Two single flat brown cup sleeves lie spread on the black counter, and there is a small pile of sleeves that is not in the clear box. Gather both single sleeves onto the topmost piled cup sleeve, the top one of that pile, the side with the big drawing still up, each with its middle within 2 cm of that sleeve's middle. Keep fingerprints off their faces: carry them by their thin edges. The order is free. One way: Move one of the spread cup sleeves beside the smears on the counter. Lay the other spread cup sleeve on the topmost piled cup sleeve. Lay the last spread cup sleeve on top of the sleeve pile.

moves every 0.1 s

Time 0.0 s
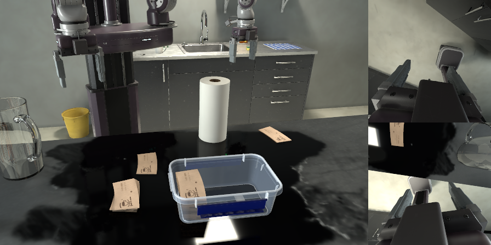C525 R431561449500600500414500450094e413454494 L564570553501600500413500451094e527455566

R499499501 L499499501500500500482
L500501496500500499500
L500504490499500497500
L502509479497501494500
L504514466495502492500
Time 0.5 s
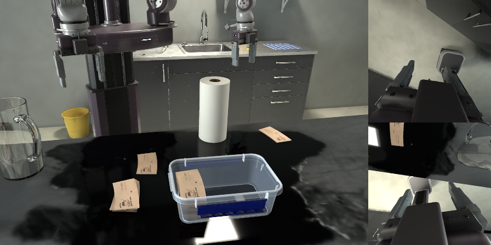C525 R431561449500600500414500450094e413454494 L565573546507600497413504451076e527456563

L505517455494502490500
L505518450493502489500
L505518448491502489500
L505518449490502490500
Re500501499 L505517449489502490500e504521471
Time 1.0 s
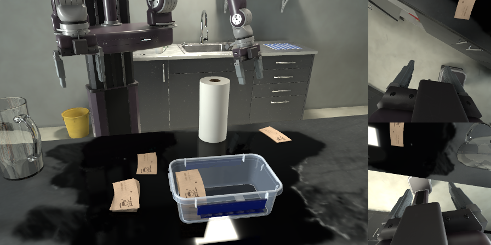C525 R431561449500600500414500450094e413454494 L568584518524595482413514453076e528466549

L505518447489503490500e503523471
R499500501 L505518445488503490500e500527472
L505517445487503491500e500530474
L507516447486504493500
L507516447484504496500
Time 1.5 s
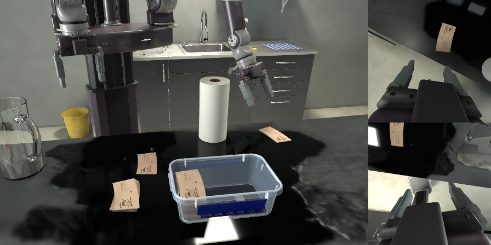C525 R431561449500600500414500450094e413455494 L571594489536585460412516455076e529481535

L508515448482505499500
L508514450482506501500
L507514453483506502500
L506513459485505502500
L505511469488504501500
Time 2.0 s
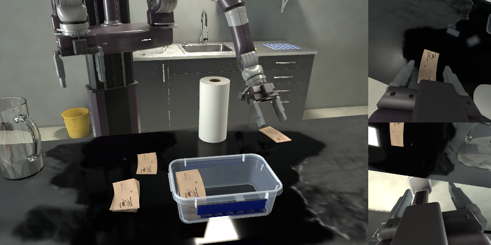C525 R431561449500600500414500450094e413455494 L575602464529570435408501461076e533501528

L503509482493502499500
L501505492496501499500
hold
hold
hold
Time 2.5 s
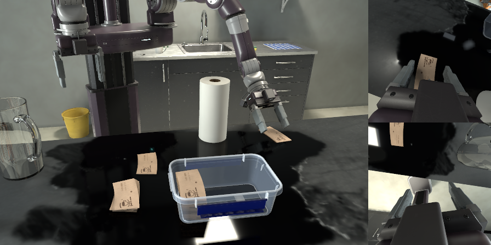C525 R431561449500600500414500450094e413455494 L576604460528567431407500462076e533507527

hold
hold
hold
L499498501
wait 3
L500500501
L500502501
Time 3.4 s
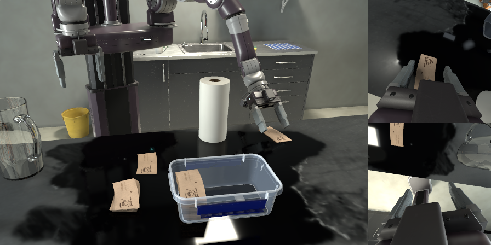C525 R431561449500600500414500450094e413455494 L576604460528567431407500462076e533507528

L500503502
L500504502
L500504501
L500503501
L499502501
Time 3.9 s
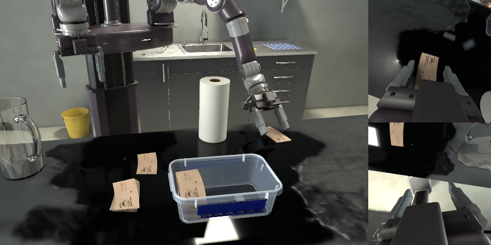C525 R431561449500600500414500450094e413455494 L577607461528567431408500462076e534510528

L499502501
L499503500
L499503501
L499499501
hold
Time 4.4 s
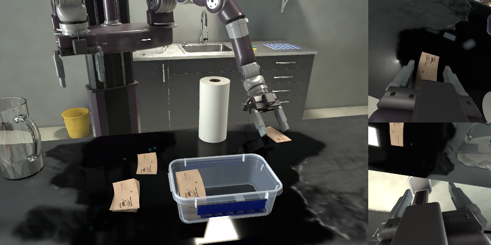C525 R431561449500600500414500450094e413455494 L577608461528567431407500462076e534511528

hold
hold
hold
hold
L499499500500500500477
hold
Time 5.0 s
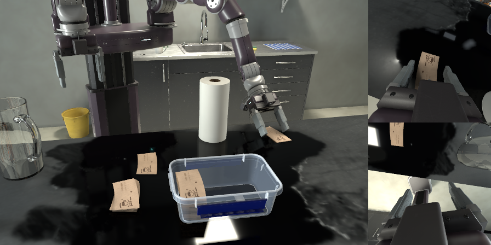C525 R431561449500600500414500450094e413455494 L576608461528567431408500462062e534511528

hold
L499499501
L499499501500500500497
hold
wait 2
L499492501
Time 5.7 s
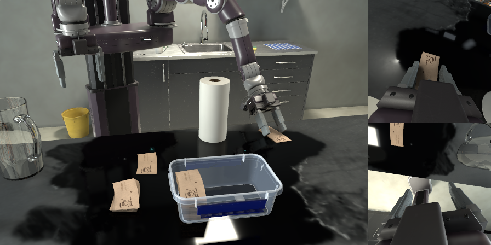C525 R431561449500600500414500450094e413455494 L576608460528567431408500462055e534511528

L499483501
L499470501
L498458500500499500500
L496449499
L493448499
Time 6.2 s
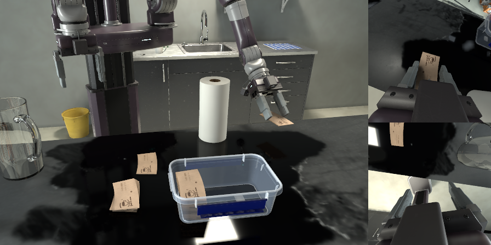C525 R431561449500600500414500450094e413455494 L576590460529567432408500461055e532495529

L490447498
L486448498
L481450497
L475452496
L468457494500500500500
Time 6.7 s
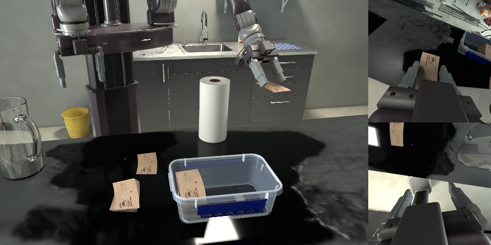C525 R431561449500600500414500450094e413455494 L567563459529567432408500461055e522471533

L462462494
L457469494
L454473493
L451480493
L448485492500500500500
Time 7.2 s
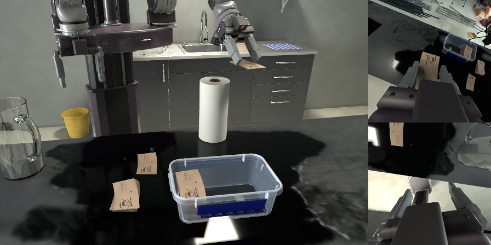C525 R431561449500600500414500450094e413455494 L545547455530567432408500460055e505457536

L447490492
L446495492
L446501492500500500500
L448506492
L450513491
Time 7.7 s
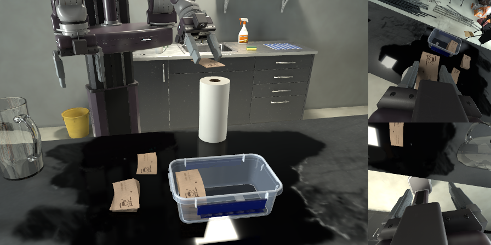C525 R431561449500600500414500450094e413455494 L516546451530566432408500460055e489454534

L454519491500500501500
L459527492
L465535492500500500500
L474542493
L482546494
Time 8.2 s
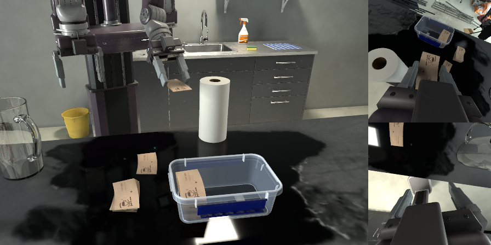C525 R431561449500600500414500450094e413455494 L496561446531567432409501459055e478466522

L490550495499500501500
L496552497
L501552499
L503551499500500500500
L503546500
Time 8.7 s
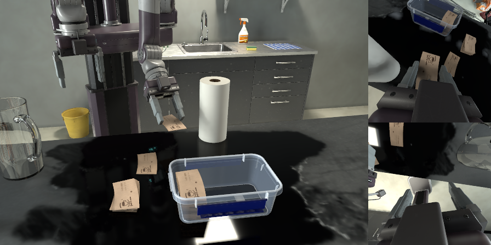C525 R431562448500600500414500450094e413455494 L493591443531567433409500459055e475490511

L503539501
L503527502
L502517502
L501507502
hold
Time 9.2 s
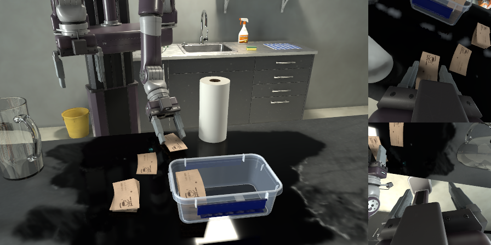C525 R431562449500600500414500450094e413455494 L493605443531567432409500459055e476502508

hold
hold
hold
L501499501
hold
L501499502
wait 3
L500501501
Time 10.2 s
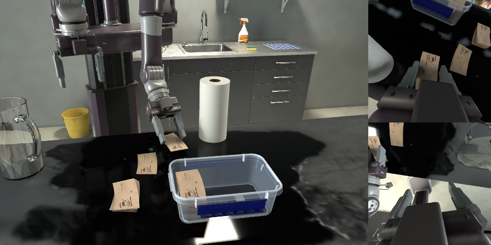C525 R431562449500600500414500450094e413455494 L494605443531567432409500459055e476502508

L500502501
L500503501
L501503502
L501502502
L500502501
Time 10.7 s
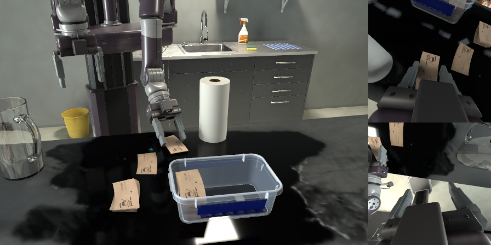C525 R431562449500600500414500450094e413455494 L494607443531567433409500459055e476504508

L500503501
L500503501
L500503501
L500499501500500500500
hold
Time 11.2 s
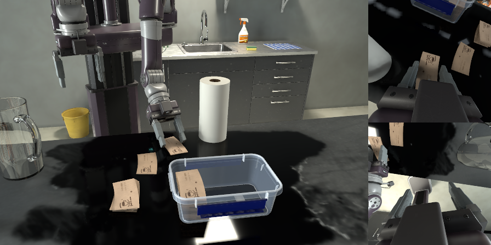C525 R431562449500600500414500450094e413455494 L494608443531567432409500459055e476505508

hold
hold
hold
hold
L501499502500500500516
hold
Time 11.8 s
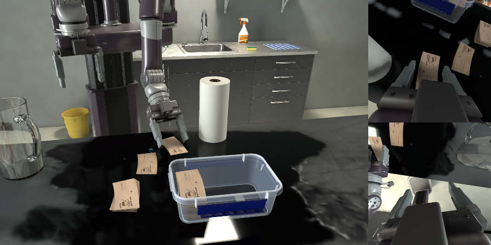C525 R431561449500600500414500450094e413455494 L494608443531567432409500459071e476505508

L500498502
hold
hold
hold
R504503499498501499477 L500492502
R509509496495503498500 L499485506500499500500
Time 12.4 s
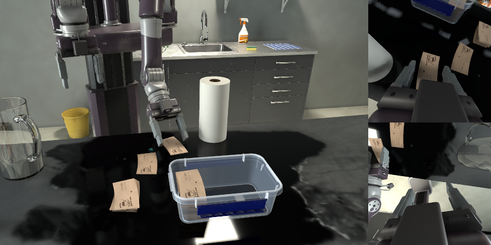C525 R432563448501600498413500451071e413455494 L493606444531567432409500459071e476504508

R516517491491505496500 L498477518501498501500
R522524486488506494500 L498473532503497502500
R528527483487507492500 L502474544506496504500
R530528482486508491500 L506479550508495505500
R531528481486508489500 L512485552509493506500
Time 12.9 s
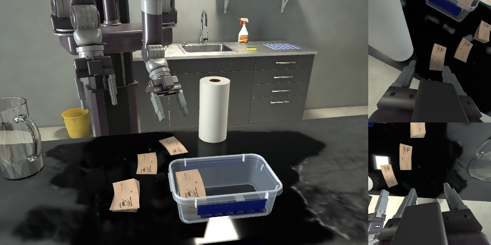C525 R445577439512596476407502462071e420464489 L494594464531575441412499453071e476485514

R531528481486508488500 L517489552510493506500
R531528481486508488500 L523491551511493506500
R531527481486507489500 L528493549511492506500
R531524482485508493500 L532495546510493505500
R530522483484509498500 L535495544508494505500
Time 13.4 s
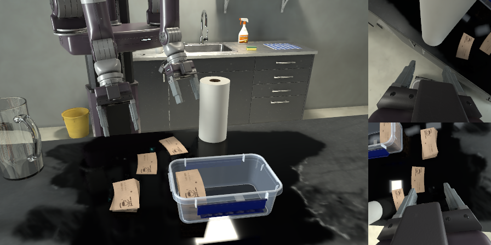C525 R462592428522584451404510475071e430480483 L509590489528587459419499442071e488472523

R528520484483509502500 L534496538506495504500
R526519485484509505500 L530498531504497502500
R523518486486509504500 L522498521
R521516488487507503500 L513498512501499500500
R514513492490505501500 L505499506
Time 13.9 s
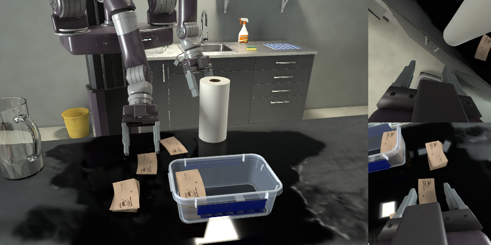C525 R475602420508570429401499488071e447499483 L521589501526590465421499439071e501468530

R507509497494503499500
R503504499 L499499501
hold
hold
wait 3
R499498501
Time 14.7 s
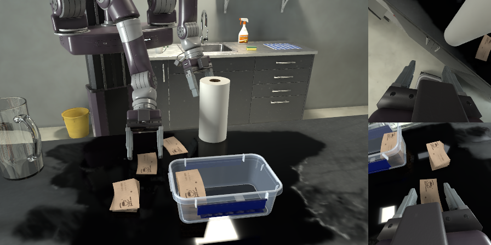C525 R477604419507567426400500490071e450504484 L521589501527590465421500439071e502468530

L499499500
hold
hold
hold
R499500501
R500502502
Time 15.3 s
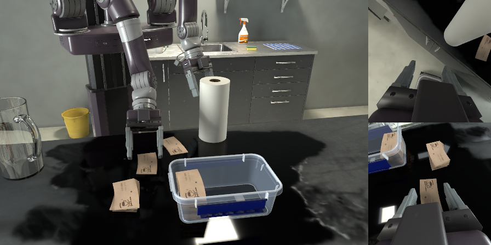C525 R476604419507567426400500490071e450504484 L521589501527590465421500439071e502468530

R500503502500499500500
R501503502
R500504502
R500503501
R499503501
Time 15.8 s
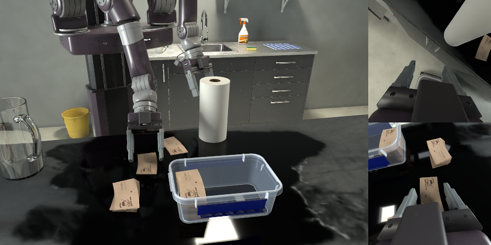C525 R477607420508567426401499489071e450506484 L521589501527590465421500439071e502468530

R499503501
R499503501
R500503501
R499503501
R499499501
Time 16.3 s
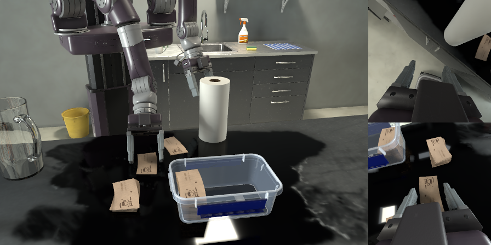C525 R477608420508567426401500489071e450508484 L521589501527590465421500439071e502468530

hold
hold
hold
hold
hold
R499499500500500500482
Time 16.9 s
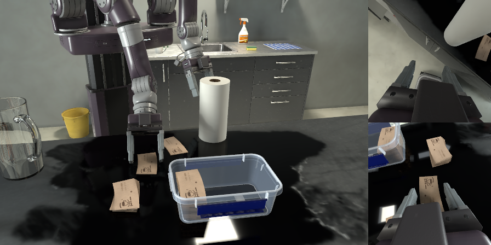C525 R477608420508567426401500489071e450507484 L521589501527590465421500439071e502468530

hold
hold
hold
R500500501
hold
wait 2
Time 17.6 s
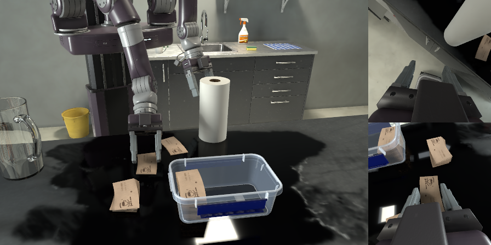C525 R477608420508567426401500489055e450507484 L521589501527590465421500439071e502468530

R498493501500499499500
R497485500500498499500
R494475492500497499500
R490472482500497499500
R489481467500496500500
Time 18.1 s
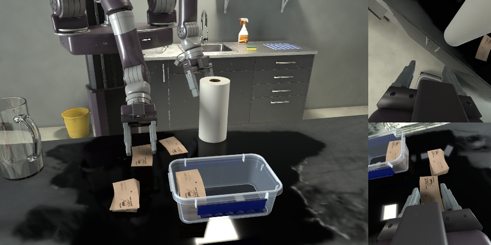C525 R474598414512567427401501485055e446499482 L521589501527590465421500439071e502468530

R491493456500496501500
R492500450500496501500
R492502451499496500500
R492502456499497500500
R493502464500497500500
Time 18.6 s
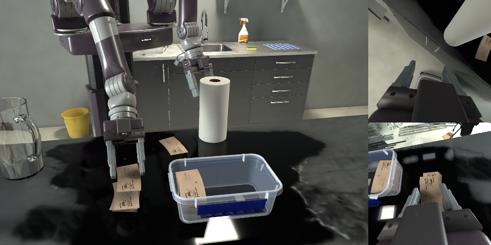C525 R470599388516567428402499478055e437507471 L521589500527590465421500439071e502468530

R495504477
R497505488499498499500
R499503496
R499501500
hold
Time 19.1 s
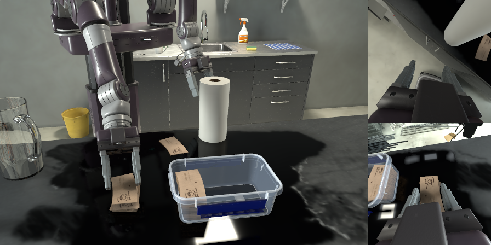C525 R469601383518567428403500476055e434513468 L521589501527590465421500439071e501468530

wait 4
R500498502
hold
R500499502
hold
hold
R499500501
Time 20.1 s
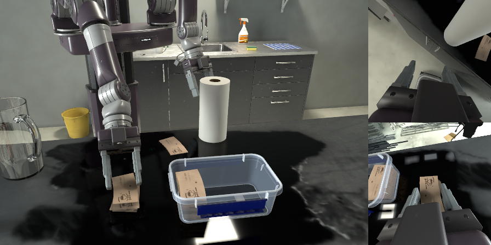C525 R469601383518567428403500476055e434513468 L521589501527590465421500439071e502468530

R499502501
R500503501
R501504501
R500504502
R500503502
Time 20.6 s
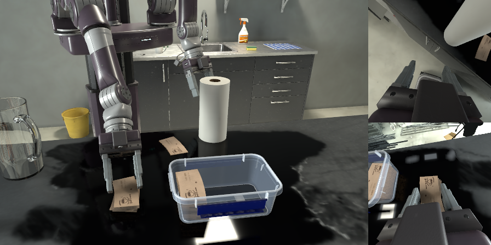C525 R469603383518567428403500476055e434515468 L521589501527590465421500439071e502468530

R499503502
R499503501
R499503501
R499503501
R499498502
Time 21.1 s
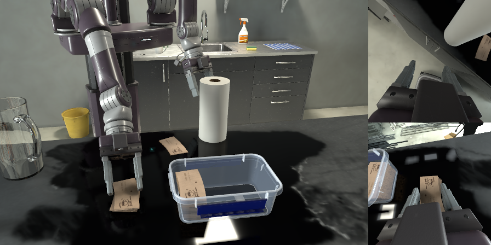C525 R469604383518566427403500476055e434517468 L521589501527590465421500439071e502468530

hold
hold
R499499501
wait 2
R499498501
R500497501500500500516
